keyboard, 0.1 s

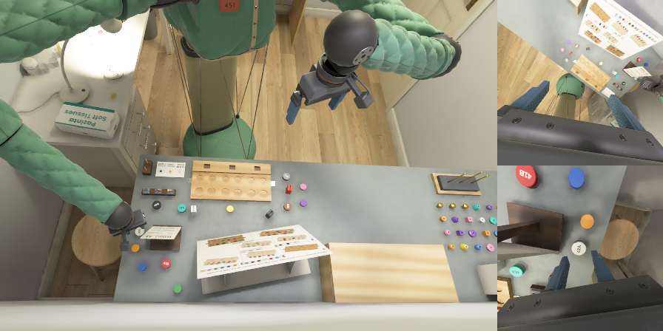R -307 1070 223, 0 100 1, -91 0 -41, 42. L 209 533 398, 0 100 0, -91 0 -41, 110. Base. Camera 1143, 10 90 42, 99 -10 0

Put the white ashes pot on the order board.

R> f6
